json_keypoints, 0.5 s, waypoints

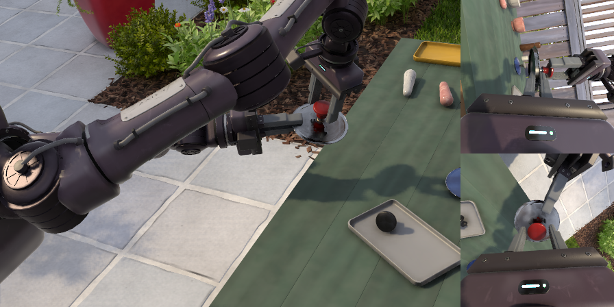R 605 -378 983, 10 29 -95, 47 83 30, 46. L 589 -329 949, 46 -89 2, -22 -9 97, 8. Camera -381 -838 1662, 67 47 -57, 49 -86 -13
{"right": {"points": [592.7, -412.5, 1097.8, 589.5, -405.6, 973.6, 620.8, -350.9, 993.4]}, "left": {"points": [533.8, -222.2, 947.1, 586.3, -329.8, 962.7, 592.2, -327.3, 935.9]}}

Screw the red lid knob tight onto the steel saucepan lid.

{"right": {"points": [592.8, -412.6, 1097.3, 625.4, -403.9, 977.5, 584.9, -353.0, 988.3]}, "left": {"points": [534.1, -222.1, 946.8, 587.5, -329.3, 959.0, 591.8, -327.5, 939.5]}}
